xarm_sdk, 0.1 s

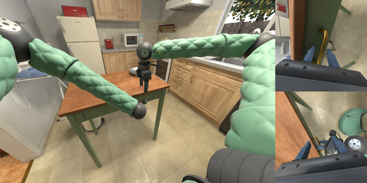R 580 -279 948, 0 0 -100, -99 14 0, 71. L 631 -182 787, 85 1 -53, -53 -1 -85, 40. Base. Camera 142 -42 1240, 76 -34 -55, -41 -91 0
right.set_servo_cartesian([580.4, -278.6, 948.2, 179.9, 0.1, -98.0])
right.set_gripper_position(551)
left.set_servo_cartesian([630.7, -182.4, 786.5, -121.9, -0.1, -89.2])
left.set_gripper_position(307)
base.move(0.0, 0.0, 0.0)

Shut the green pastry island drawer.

right.set_servo_cartesian([580.5, -278.4, 948.2, 179.9, 0.1, -98.0])
left.set_servo_cartesian([627.7, -182.4, 787.9, -122.0, -0.1, -89.2])
